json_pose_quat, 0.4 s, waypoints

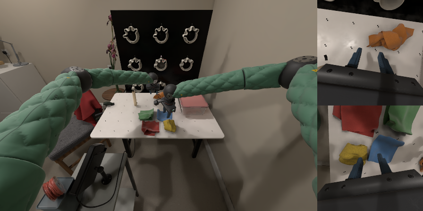R 772 -30 101, 19 9 -98, 84 50 21, 41. L 1078 79 89, 45 -1 -89, -8 -100 -3, 46. Base. Head 2 36. Camera 155 2 636, 80 3 -60, 4 -100 0
{"right": {"position": [0.772, -0.030, 0.101], "rotation": [0.061, 0.494, 0.863, 0.085], "gripper": 0.041}, "left": {"position": [1.078, 0.079, 0.089], "rotation": [0.006, -0.972, 0.043, -0.231], "gripper": 0.046}, "base": [0.000, 0.000, 0.000], "head": [0.035, 0.630]}

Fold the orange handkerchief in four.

{"right": {"position": [0.770, -0.033, 0.102], "rotation": [0.046, 0.536, 0.840, 0.072]}, "left": {"position": [1.087, 0.079, 0.085], "rotation": [-0.014, -0.965, 0.043, -0.257]}, "base": [0.000, 0.000, -0.001], "head": [0.034, 0.628]}
